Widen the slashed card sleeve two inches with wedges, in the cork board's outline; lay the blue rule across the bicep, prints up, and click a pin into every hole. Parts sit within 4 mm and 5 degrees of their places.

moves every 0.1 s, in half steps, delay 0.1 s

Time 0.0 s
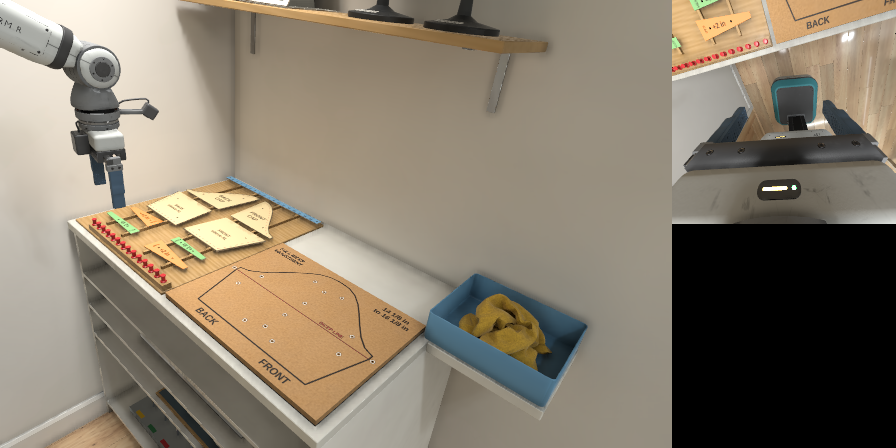C527 R400593444500600500564500423110e347499377

hold
B501500504
B502500513
B504500529
R499500502 B507500547
B510501565
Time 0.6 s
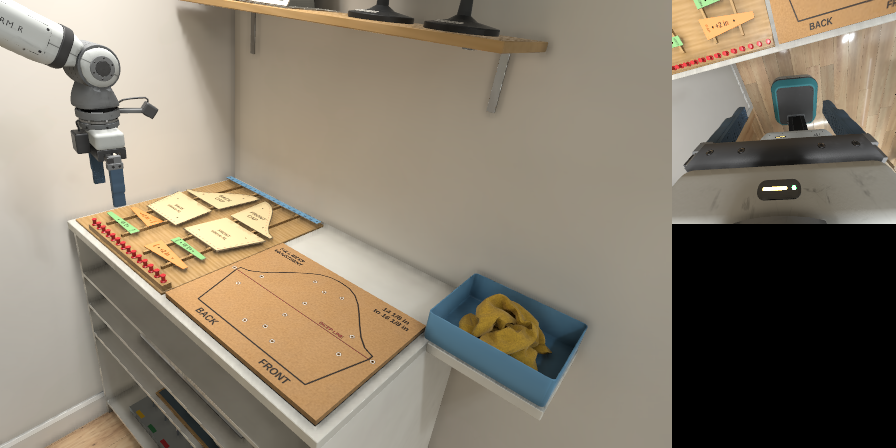C527 R398593447500600500566500425110e347499377

B512501580
R499500501 B513501594
B514502603
B515504609
R498502504 B515504611
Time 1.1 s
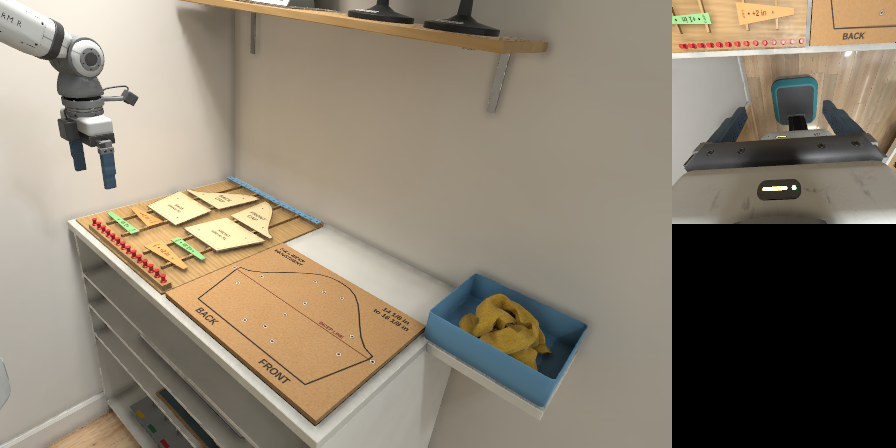C527 R383593463500600500580500440110e348499384

R499500498500498500500 B514505611
B515508601
B513506587
R504500498 B508505573
B507508557
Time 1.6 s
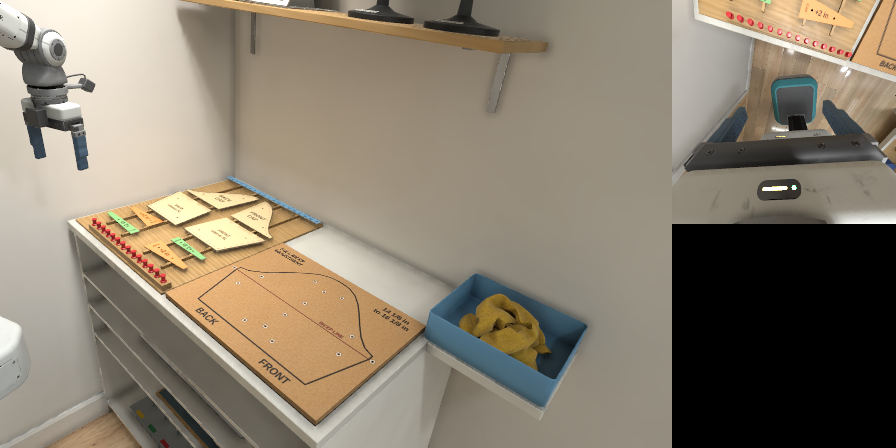C527 R357593478500600500594500467110e346499392

R498502505500502500500 B505509539
R501502502 B502508524
B504509511
R503500501 B513510499
B526510489
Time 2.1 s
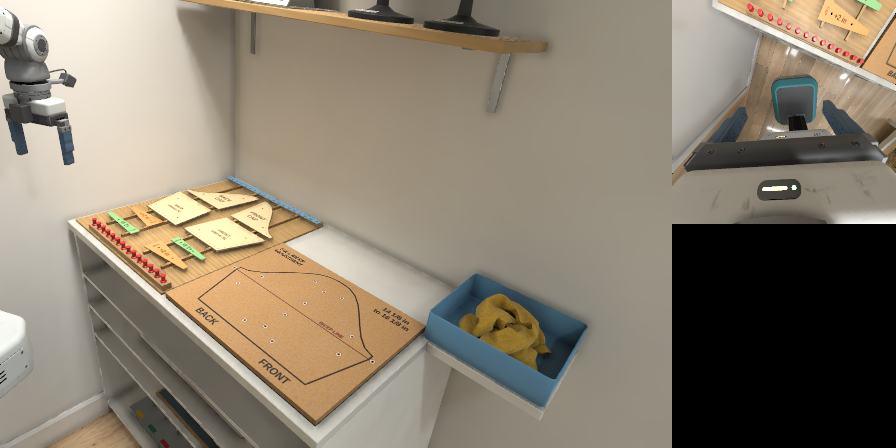C527 R348593481500600500597500475110e345499395

B538508473
B545506459
R502500501 B548505449
B548503443
B545502441
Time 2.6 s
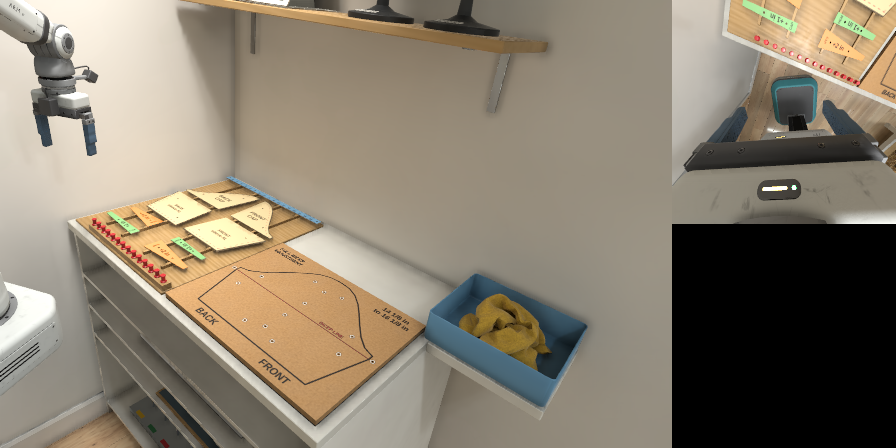C527 R354593500500600500597500474110e349499412

B538501444
R499500498 B527501452
B514500463
hold
hold
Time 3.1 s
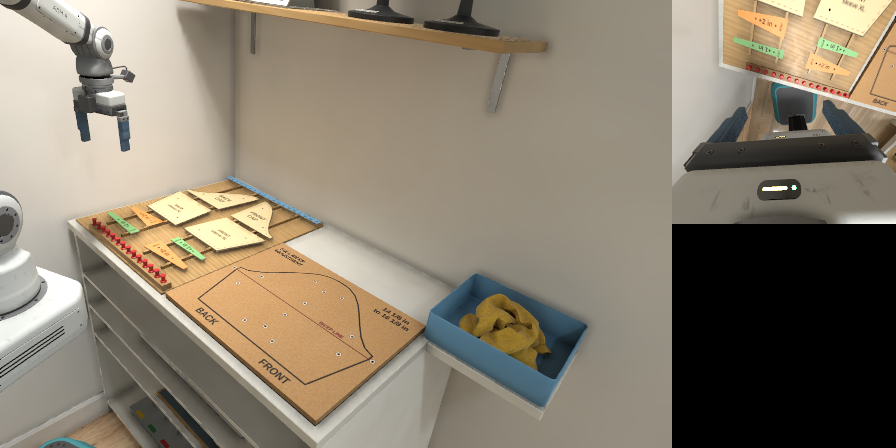C527 R367593512500600500594500465110e354499426

R497500499
hold
hold
hold
hold
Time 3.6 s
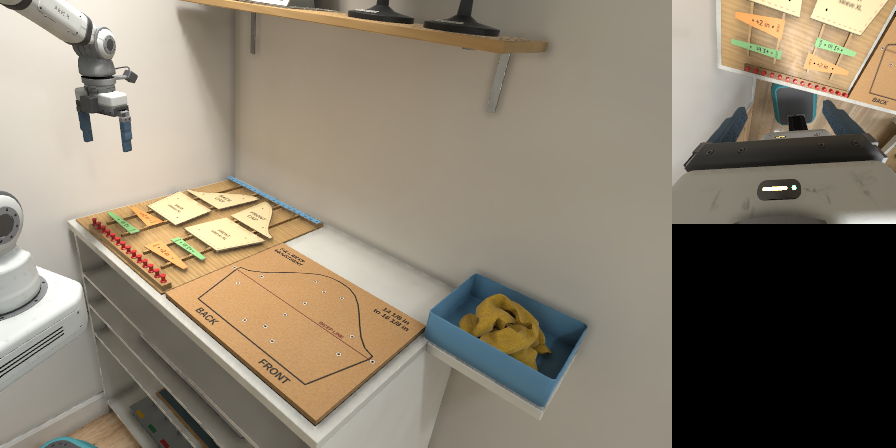C527 R368593511500600500593500464110e355499426

hold
B500500500 E499500
E485500
E461500
E440500
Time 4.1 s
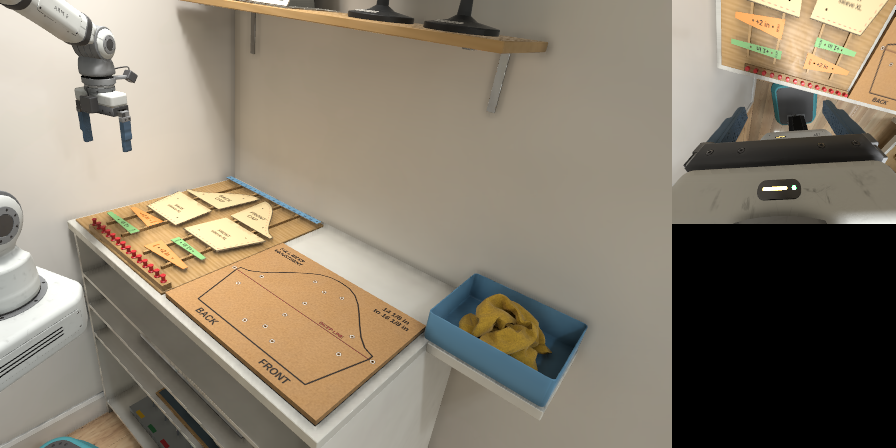C527 R368593511500600500593500464110e355499426

E435500
E452500
hold
hold
hold
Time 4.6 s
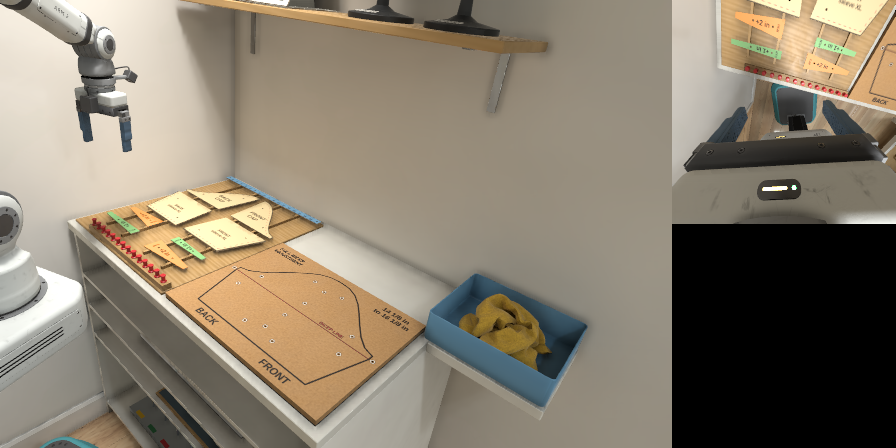C527 R368593511500600500593500464110e355499426

hold
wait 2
R525516508500502500500
R552534517500506500500
R578550527500510500500
R589556531500512500500
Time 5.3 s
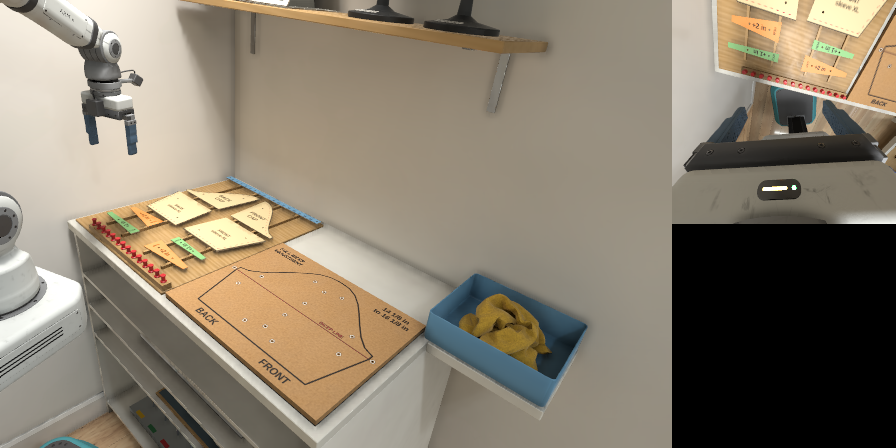C527 R373596513500600500593500462110e356499430

R595560531500512500500
R598562531500510500500
R598562531500510497500
R596560533500510497500
R596560533502512499500
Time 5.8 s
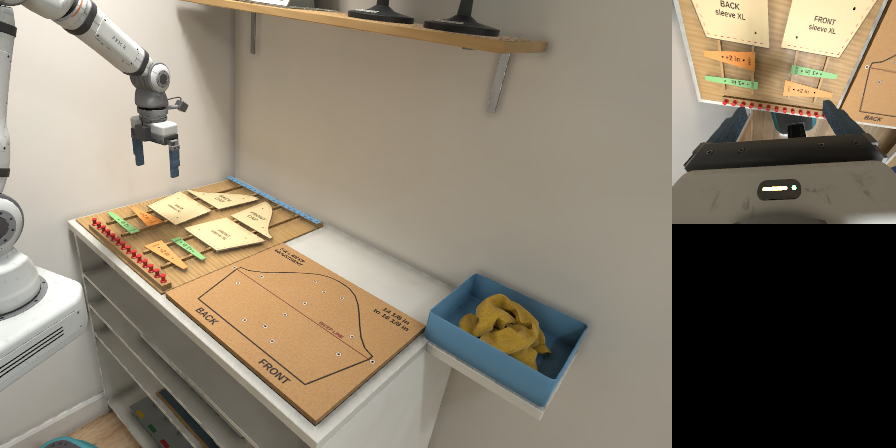C527 R396611521499600500589501454110e366503448

R596560533500512500500
R598560531502512499500
R595562531500512497500
R589566531500512497500
R582570528500512500500
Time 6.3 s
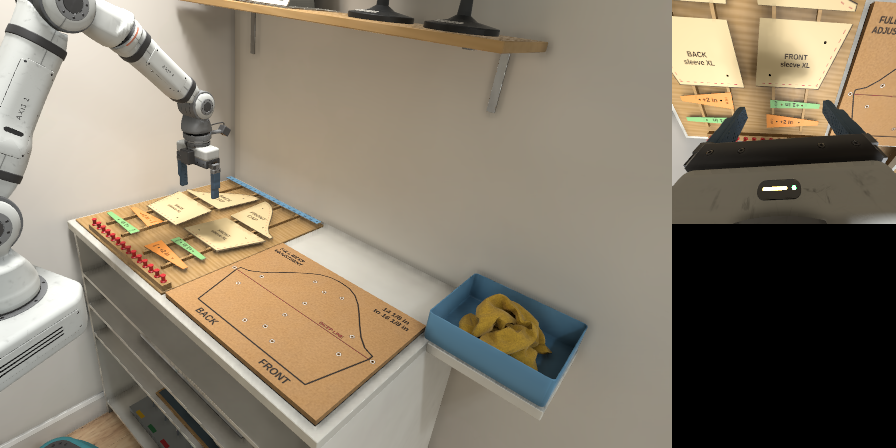C527 R420626529499600500583500445110e381513464

R562570522502510499500
R543566514502508499500
R523564510500506497500
R515564506500506500500
R507562502500506500500
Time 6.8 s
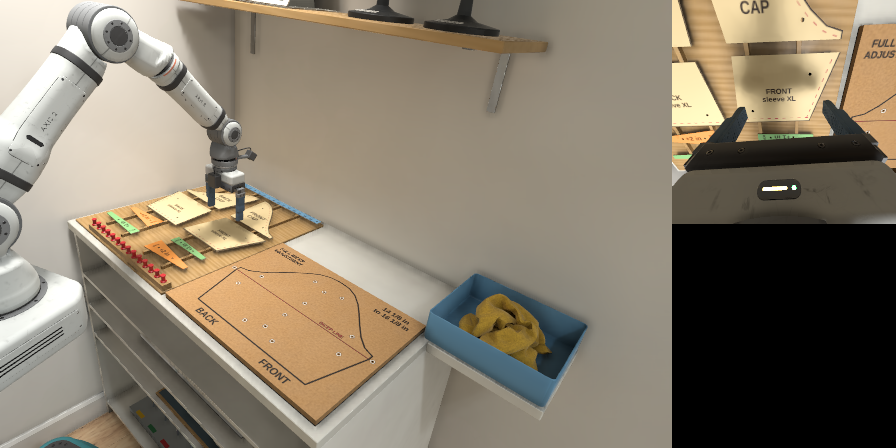C527 R434643534500600500578500438110e393526475

R503554500502506499500
R499532498
R499512498500502500500
hold
hold
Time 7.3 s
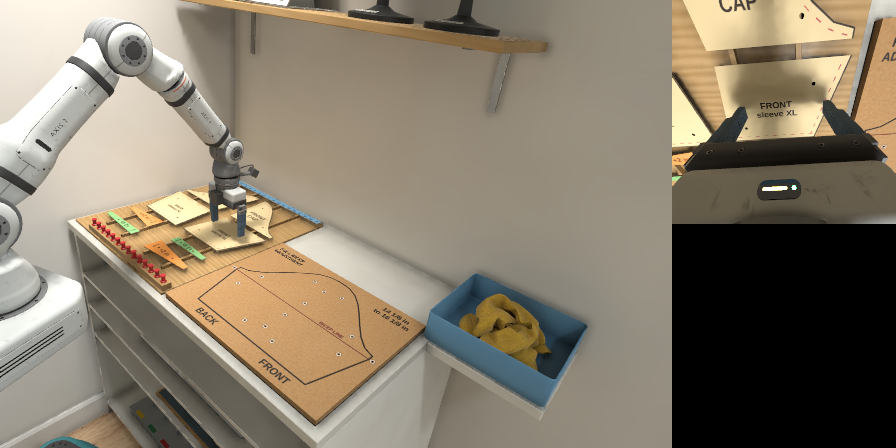C527 R435654534500600500576500435110e397531479

hold
R488510504
R478520508500502500500
R476524509
R485520507
R493518503
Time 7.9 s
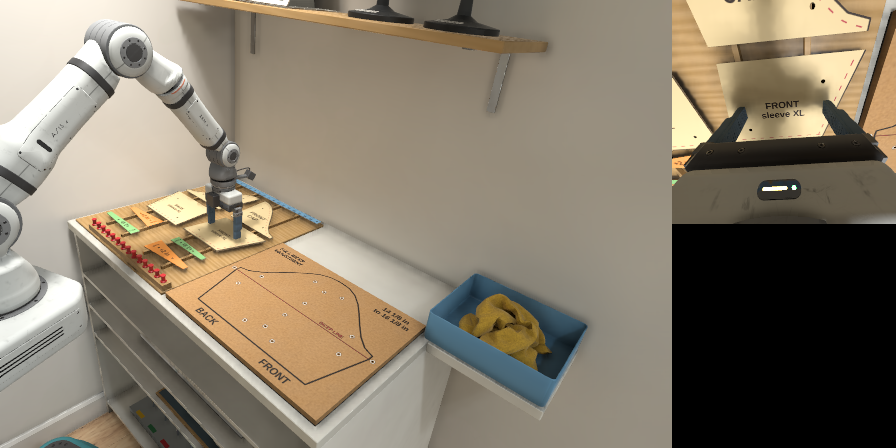C527 R432658535500600500575500434110e396532481

R497518503
hold
hold
R502506499
R511508488
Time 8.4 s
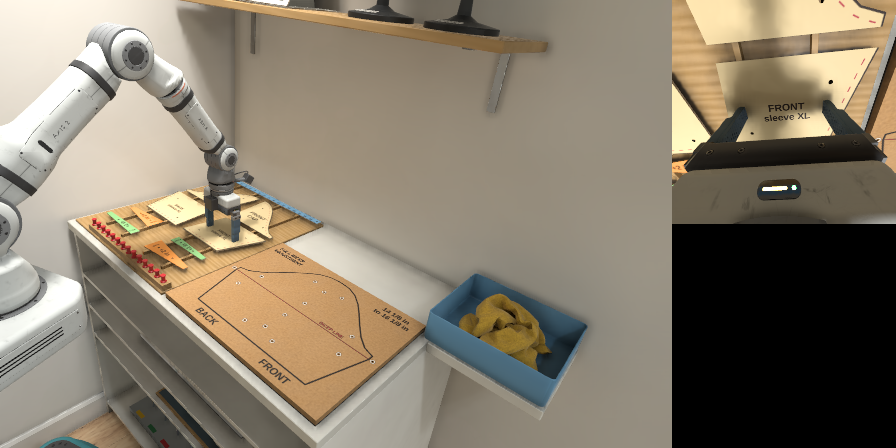C527 R431660536500600500575500434110e396534482

R522506480
R530506473
R530506473
R529506472
R530506470
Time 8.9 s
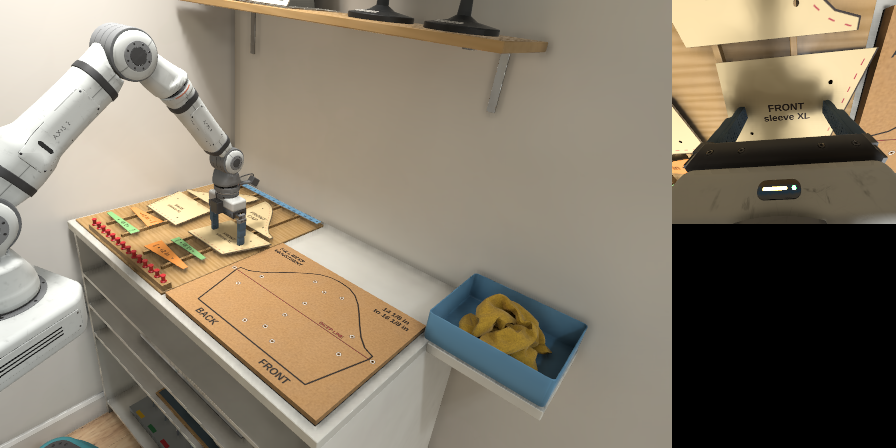C527 R436660531500600500575500434110e399533480

R530506470
R530506473
R529506472
R530506470
R530506470
